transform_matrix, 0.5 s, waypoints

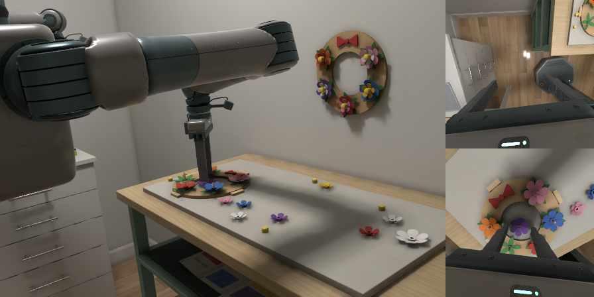R 548 36 50, 0 0 -100, -77 -64 0, 63. L 353 475 273, 0 0 -100, 0 -100 0, 128. Base. Camera -174 -881 401, 64 73 -23, 74 -67 -9
right matrix: 0.642 -0.767 -0.003 0.548 -0.767 -0.642 -0.002 0.036 -0.001 0.004 -1.000 0.050; gripper: 0.063
left matrix: 1.000 0.000 -0.002 0.353 0.000 -1.000 -0.002 0.475 -0.002 0.002 -1.000 0.273; gripper: 0.128
base: 0.000 0.000 0.000

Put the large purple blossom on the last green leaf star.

right matrix: 0.643 -0.766 -0.004 0.548 -0.766 -0.643 -0.002 0.037 -0.001 0.004 -1.000 0.030
left matrix: 1.000 0.000 -0.002 0.353 0.000 -1.000 -0.001 0.475 -0.002 0.001 -1.000 0.274
